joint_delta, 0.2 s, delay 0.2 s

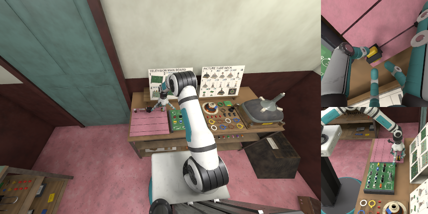R joints -10 56 84 0 40 10, 657 107 63, 0 0 -100, 100 -1 0, 45, tips 0 -30 146, 111 -36 131, 18 25 146, -18 25 146, -111 -36 131. Torso joints 671. Base. Camera 18 182 909, 61 -5 -79, -8 -100 0

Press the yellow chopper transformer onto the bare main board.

R500522492500486500487t500509500i502499498m497495500r504495500l498499498
